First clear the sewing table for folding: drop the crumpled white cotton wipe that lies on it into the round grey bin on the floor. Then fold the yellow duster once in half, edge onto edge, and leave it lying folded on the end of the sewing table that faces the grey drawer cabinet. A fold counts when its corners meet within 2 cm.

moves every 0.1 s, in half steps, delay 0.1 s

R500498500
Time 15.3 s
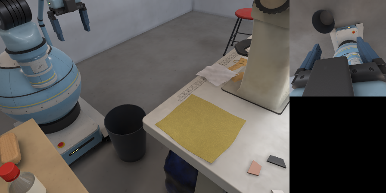C540 R433572424500600500429500430094e364438468

R513500502
R534504503499498498496
R559510505499494498500
R578514508499494498492
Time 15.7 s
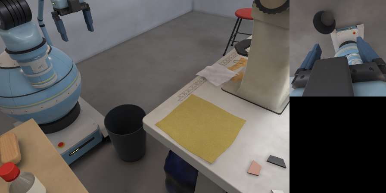C540 R438573424501600500430500429091e366438467

R595516508499494498500
R603518510499492498497
R606520508499492498500
R607520510498492497497
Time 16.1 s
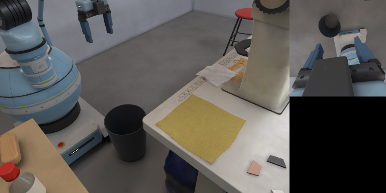C540 R458577426501600499434500425083e380442461

R606520508498492497500
R605520511498492497497
R606520508499492498500
R607518510498490497497
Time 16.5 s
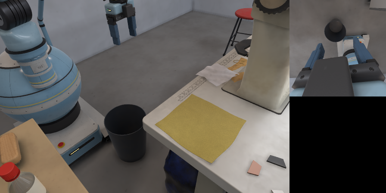C540 R480582428502600498438500422077e397449457

R607518510498492497500
R605518511498492497496
R606520508498492497500
R606520508498492497497
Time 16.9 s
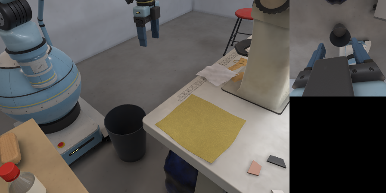C540 R503586430504600497443500418070e413459454

R606520508498492497500
R605520511498492497497
R606520508499492498500
R606522503499492498497
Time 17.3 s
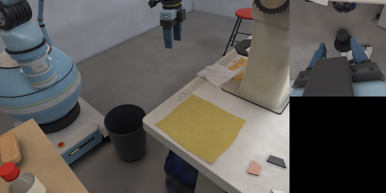C540 R525591431505600496448500415064e428471453

R605526497498492497500
R603528494498494497500
R598532485500494496500
R588536477
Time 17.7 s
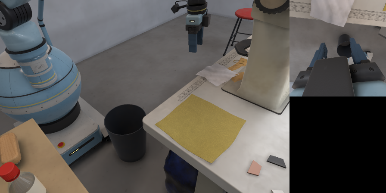C540 R547597431506600496452500412061e443488452

R568534470499498498500
R547530470
R526518478
R512508489
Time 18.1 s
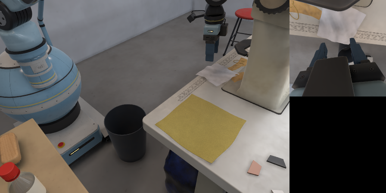C540 R560604425507600496454500411061e453506449

R502498499
hold
hold
hold
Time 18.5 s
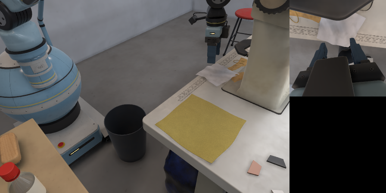C540 R561605424507600496454500411061e454509448

hold
R498494501
hold
R499494503
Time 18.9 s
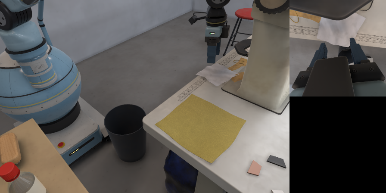C540 R561605424508600496454500411061e454508448

hold
hold
R500496500
R502500499
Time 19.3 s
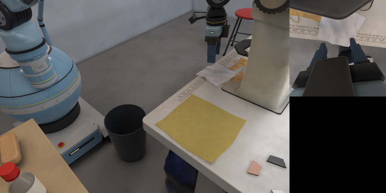C540 R561604424508600496454500411061e454508448

R507518496
R514536492500498500500
R517554490
R516558491
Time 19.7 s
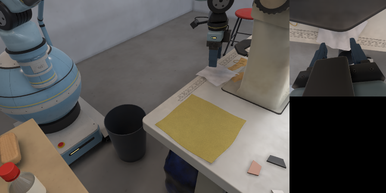C540 R563610423507600496454500411061e456512448

R509550495
R502534499
R500518500
R500506500500500500487
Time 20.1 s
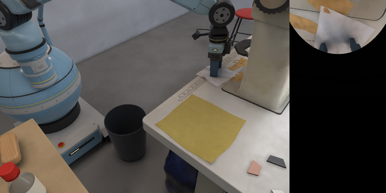C540 R565620422507600496454500411061e459521447

hold
R497502499500500500490
R496502498500500500490
R496502498500500500490
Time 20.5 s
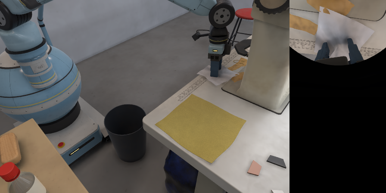C540 R565620422507600496454500411051e459522446

R496502498500500500490
R497502499500500500490
R497502499500500500490
R496502498500500500490
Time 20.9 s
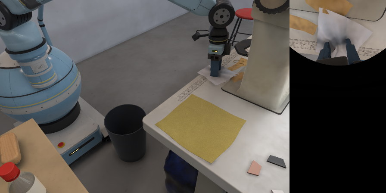C540 R565620421507600496455500411037e459521446

R498502497499500498490
R498502497499500498490
R496502498500500500490
R496502498500500500490
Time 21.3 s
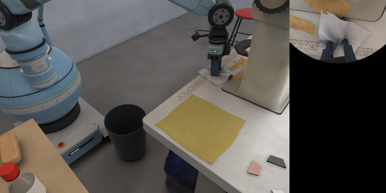C540 R564620421508600496455500411026e459521446

R497502499500500500490
R497502499500500500490
R500502500500502500492
R500502500500502500494
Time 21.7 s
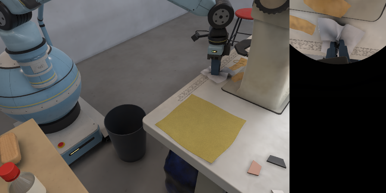C540 R564620420508600496455500411008e459521446

hold
hold
hold
hold
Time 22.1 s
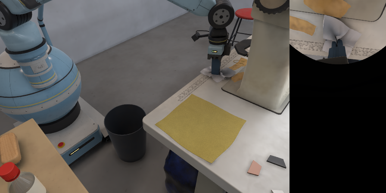C540 R564620420508600496454500411003e459521446

hold
R497486502
R493466504
R491444508
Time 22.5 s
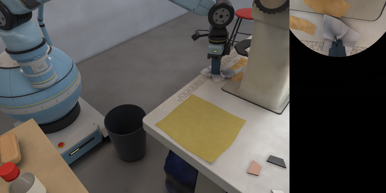C540 R564619420508600496454500411003e459520446

R484434512
R470430520
R455432526
R450446529
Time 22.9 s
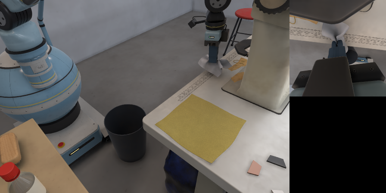C540 R559606423508600496454500411003e454509447

R453462527
R472480519
hold
R498498501
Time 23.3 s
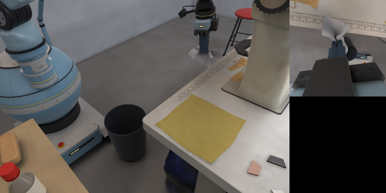C540 R552600428508600496454500411003e448496450

hold
hold
hold
R469498514501506502500
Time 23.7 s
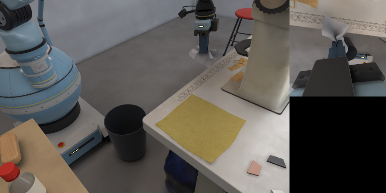C540 R552600428508600496454500411003e448496450

R437500527502512503500
R414500538502516503500
R405508539503518505500
R399514540503520505500
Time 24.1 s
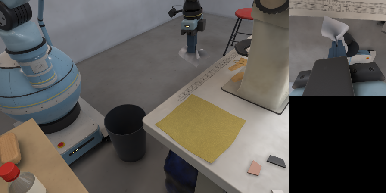C540 R539601434505600497446500416003e443487453

R400524542503518505500
R402532543503516505500
R405540539502514503500
R410550536502512503500
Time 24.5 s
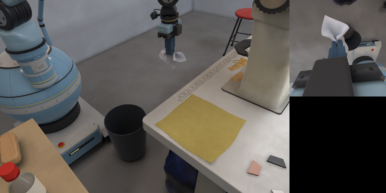C540 R520606441503600498437500422003e435476457

R413556534502510503500
R420564533502508503500
R423570531501508502500
R428578528501506502500
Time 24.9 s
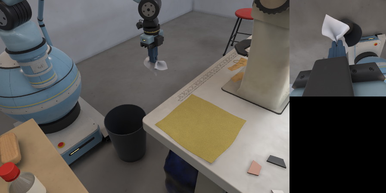C540 R502618448501600499431500427003e432473460

R432580526
R438582524
R440586523
R443588521
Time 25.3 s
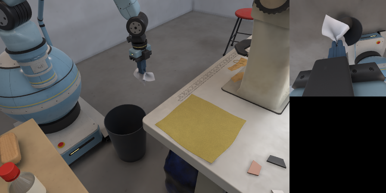C540 R488635453500600500429500429003e437478462

R443588521
R443588521
R443588521
R443588521
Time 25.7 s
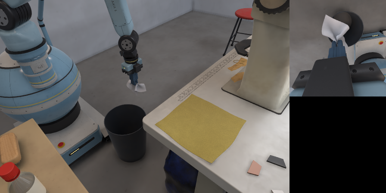C540 R475657458500600500429500429003e446489462

R443588521
R440588521
R443588521
R445584520
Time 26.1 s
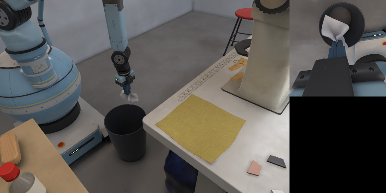C540 R464674462500600500429500429003e455504464

R451576519
R458562515
R469546511
R482526506
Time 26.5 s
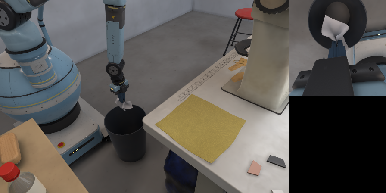C540 R453692466500600500429500429003e463520465

R495510503500502500535
hold
R500498500
hold
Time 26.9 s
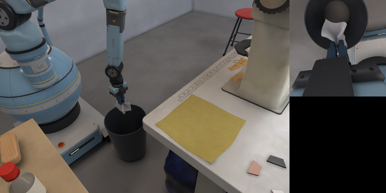C540 R452694467500600500429500430009e464525465

hold
hold
hold
hold
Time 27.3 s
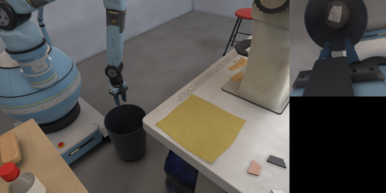C540 R452694466500600500429500430038e464525465

hold
hold
R506478494
R514454488
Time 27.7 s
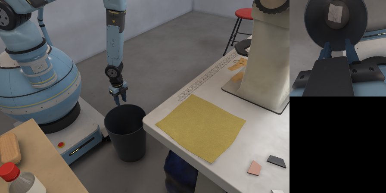C540 R452694466500600500429500430038e464525465

R523430480
R527416475
R530404471
R531398470
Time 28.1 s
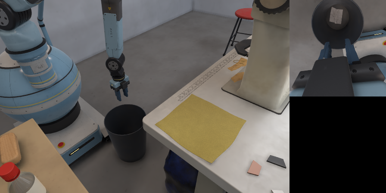C540 R457679462500600500429500430038e459512463

R533396469
R533396469500498500500
R533398469
R535398468
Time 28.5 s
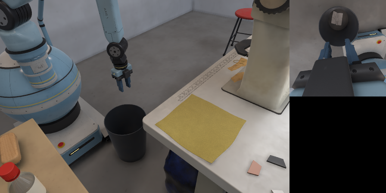C540 R464658455500600500429500429038e447492459

R538400466e438430481
R542404462e440440477
R547408457e447450480
R549412453
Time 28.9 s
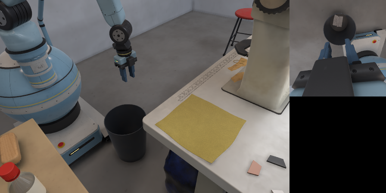C540 R472638448500600500429500429038e434476456

R553416448
R556422445
R560428440
R565436437
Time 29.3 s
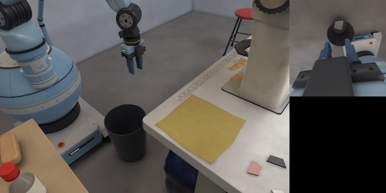C540 R484621437500600500429500429038e426469452

R568442433
R570450429
R572456428
R574462427
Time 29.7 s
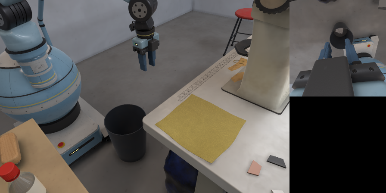C540 R498610422500600500429500429038e424470446

R575466426
R576470424
R576472424
R574470425
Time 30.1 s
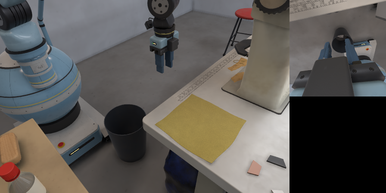C540 R514603407500600500429500429038e430478439

R574472425
R574478425
R574488427
R568496430
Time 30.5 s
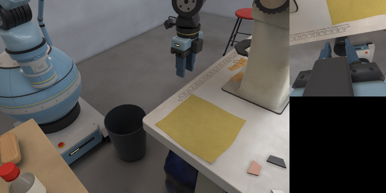C540 R528599393500600500429500429038e437490432

R556506445
R541510460
R522506478
hold
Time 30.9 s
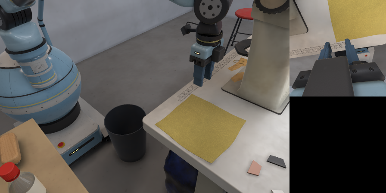C540 R541600380500600500429500429038e445507426

hold
hold
hold
R509510492
R520526479
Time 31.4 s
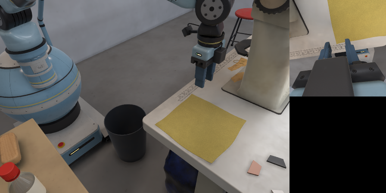C540 R541600380500600500429500429038e445509426

R530546469
R535552464
R532560468
R524558474
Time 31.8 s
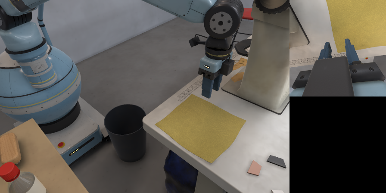C540 R547609374500600500429500429038e450525422

R514548488
R506538494
R502518499
R500508500500502500490
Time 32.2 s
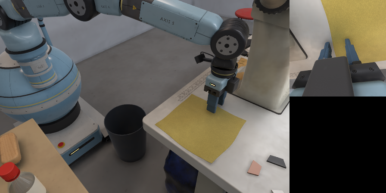C540 R551620370500600500429500429038e454541421

R499502503
R499502503500500500481
R500502504
R500502504500500500490
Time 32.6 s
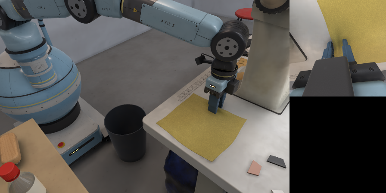C540 R551620370500600500429500430021e454542421

R502502503
R502502503502500499494
R502502503502500499494
hold
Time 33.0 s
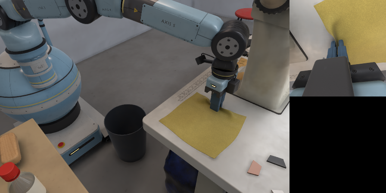C540 R551620370500600500429499430007e454543421

R500502504
hold
hold
hold
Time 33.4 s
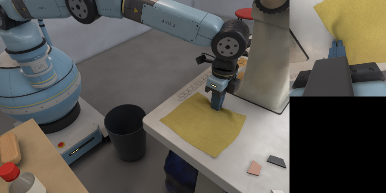C540 R552620371500600500429500430003e454543421

R498496501512500489500
R497488499522500478500
R495486496528500472500
R497486499527500471500
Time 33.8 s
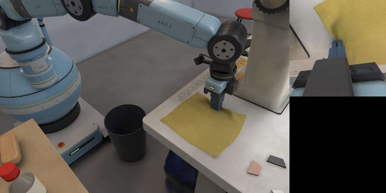C540 R551620371507599507429510430003e451538417

R495488496527500471500
R495486499528500472500
R494488497528500472500
R495488496527500471500
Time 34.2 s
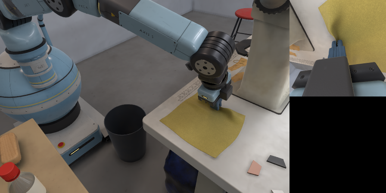C540 R551618370526593526434537435003e442532406

R495490496529500470500
R495490496530500471500
R493488495528500472500
R492488493528500472500
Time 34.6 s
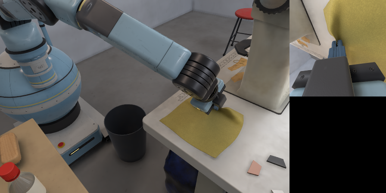C540 R550617369544579543444562445003e433533395

R481484483526500473500
R472480475524500477500
R464478465517500481500
R462480462513500486500
